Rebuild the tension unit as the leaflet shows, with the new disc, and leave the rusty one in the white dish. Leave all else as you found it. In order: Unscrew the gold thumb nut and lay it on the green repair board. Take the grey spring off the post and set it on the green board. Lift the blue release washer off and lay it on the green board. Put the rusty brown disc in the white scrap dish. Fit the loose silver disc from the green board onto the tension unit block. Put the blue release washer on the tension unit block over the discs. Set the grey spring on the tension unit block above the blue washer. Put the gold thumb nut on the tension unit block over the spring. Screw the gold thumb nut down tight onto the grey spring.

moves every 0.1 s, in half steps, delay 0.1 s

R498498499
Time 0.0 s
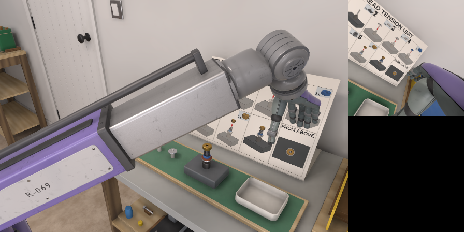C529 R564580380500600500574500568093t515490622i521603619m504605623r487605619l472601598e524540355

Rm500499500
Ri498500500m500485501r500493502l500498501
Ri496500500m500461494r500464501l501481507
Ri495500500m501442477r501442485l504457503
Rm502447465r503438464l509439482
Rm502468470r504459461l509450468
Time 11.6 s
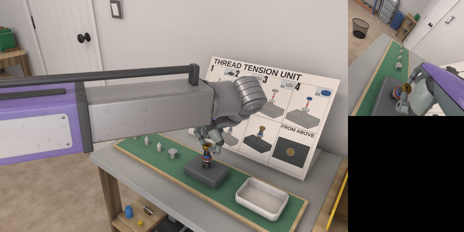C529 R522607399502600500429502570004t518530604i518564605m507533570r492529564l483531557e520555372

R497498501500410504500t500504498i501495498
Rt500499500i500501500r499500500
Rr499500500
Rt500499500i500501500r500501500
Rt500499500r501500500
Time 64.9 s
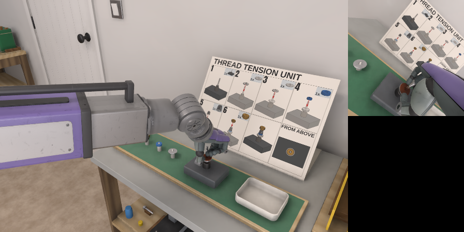C529 R522615398500600500564500577010t517527604i518567605m506536586r492531578l482532570e485561364

Rt500503499i501495498
Rt500504499i501494498m500498496r500499496l501499497
Rt500505499m500498496r500499496l501499496
R500494500t500506498i501493497m500499496r500499496
R500484500i501492496m500499496r500499496l501500497
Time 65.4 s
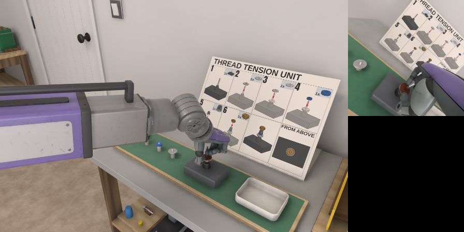C529 R522615398500600500564500577006t517528604i518565605m506533581r492530573l483531565e485561363

R500468500t501507497i502491496m500499496r500499496l501500497
R499454497t501508496i502490495m501499496r500499496l501500497
R499442497t501509496i502489495m501499496r500499496l501500497
R502436497500502500500m500499496r500499496l501500497
R514448488500512500500
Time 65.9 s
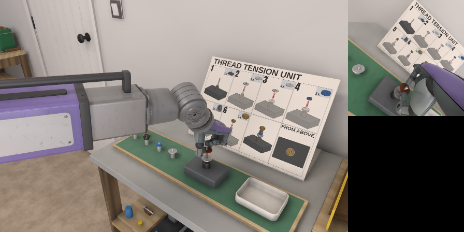C529 R522606398500600500564500577005t518528605i518565605m507532575r492528568l483531560e484552363

R530470474500524500500t500509495m500500497r500500497l500500498
R552496457500540500500
R569516444500552500500
R582532433500562500500m500501498r500501498
R587542429500566500500
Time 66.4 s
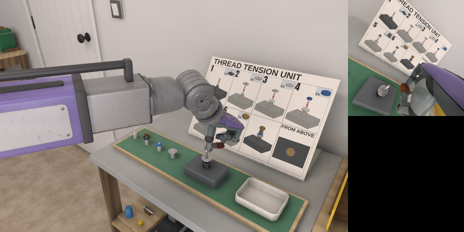C529 R533602389500600500583500556005t518529604i518565605m507532571r492528565l483530557e490552360

R587552429498568499500
R582558433498568499500
R570558442498560499500
R557558452498552499500
R538550467498540499500
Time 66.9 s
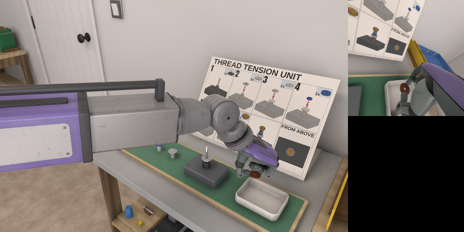C529 R553615374499600501600501506006t518529604i518565606m507533570r493529564l483530557e503563360

R521540480498530499500
R508522491498516499500
hold
hold
hold
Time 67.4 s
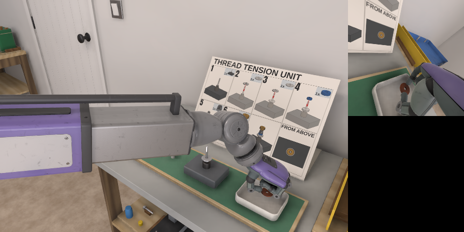C529 R557622371500600500599500489006t518529604i518565606m507533570r493529564l483530557e506567361

R500502500
R500506500
R498510499
R498510499
R498512499
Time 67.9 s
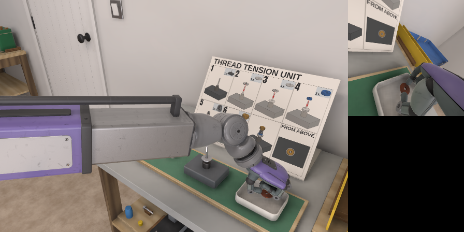C529 R557624371500600500599500489006t518529604i518565606m507533570r493529564l483530557e506569361

R498512499
R498512499
R498510499
R500510500
R500510500
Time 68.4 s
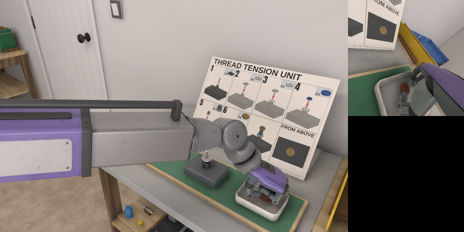C529 R557627371500600500599500489006t518529604i518565606m507533570r493529564l483530557e506572362

R500512500
R498508499
hold
R498498499
hold
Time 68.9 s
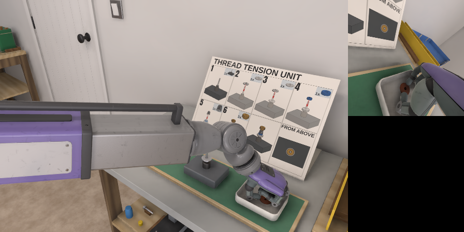C529 R557629371500600500599500489006t518529604i518565606m507533570r493529564l483530557e506573362

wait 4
R498498499500502500500t500506497i502492496
Rt500502499i501498499
Rt500499500i500501500r501500500
R500496500r499500500
R500494500t500498500i499501500r499500500
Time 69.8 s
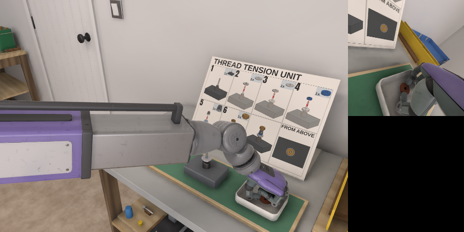C529 R557629371500600500599500488006t518528604i518566605m507533570r493529564l483531557e506573362

R498490499501498498500t500497500i499503500m500500504r499500503l500500502
R498482499t499495500i499506500m500501510l500500506
R498472499t499495500i499506500m500501511r499501509l500501509
R498462499m499502511l500501507
R498454499t500499500m499503508l500501504
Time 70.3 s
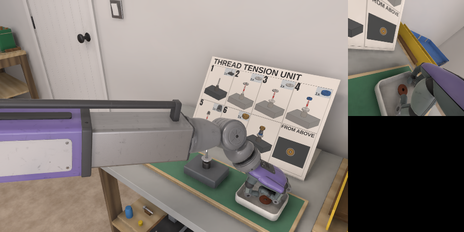C529 R557625371500600500599500489015t517523604i517572606m507533580r492529571l482531563e505569361

R493438503500492500500r500501503l500501502
R488422509500482500500r500501503l500501502
R469412524500472500500l500501502
R452414537500468500500r500501502l500501505
R434422551500466500500m500500501
